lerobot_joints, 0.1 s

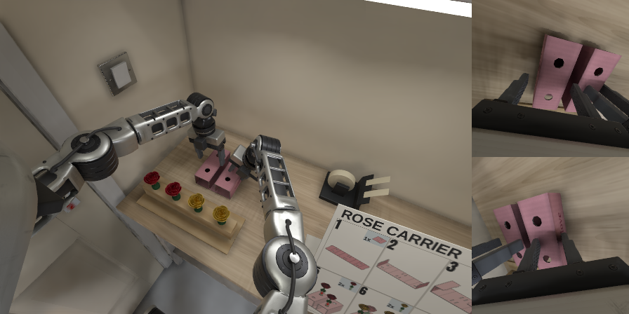R joints 82 -4 -85 28 -79 68 27, 617 37 58, 10 42 -90, 3 -91 -42, 39. L joints 89 7 -102 27 108 -83 20, 618 142 71, -3 -12 -99, 3 -99 12, 78. Torso joints 401. Camera 227 -150 655, 57 29 -77, 47 -88 2
{"right_j1.pos": 81.6, "right_j2.pos": -3.6, "right_j3.pos": -85.3, "right_j4.pos": 28.1, "right_j5.pos": -79.4, "right_j6.pos": 67.7, "right_j7.pos": 26.7, "right_grip.pos": 36, "left_j1.pos": 89.1, "left_j2.pos": 7.4, "left_j3.pos": -102.2, "left_j4.pos": 26.5, "left_j5.pos": 108.0, "left_j6.pos": -83.4, "left_j7.pos": 19.5, "left_grip.pos": 71, "t1.pos": 401.5}

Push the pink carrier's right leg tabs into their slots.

{"right_j1.pos": 82.1, "right_j2.pos": -3.8, "right_j3.pos": -85.7, "right_j4.pos": 28.4, "right_j5.pos": -79.6, "right_j6.pos": 68.2, "right_j7.pos": 27.3, "right_grip.pos": 35, "left_j1.pos": 89.0, "left_j2.pos": 7.2, "left_j3.pos": -102.2, "left_j4.pos": 26.2, "left_j5.pos": 108.0, "left_j6.pos": -83.4, "left_j7.pos": 19.5, "left_grip.pos": 71, "t1.pos": 401.4}
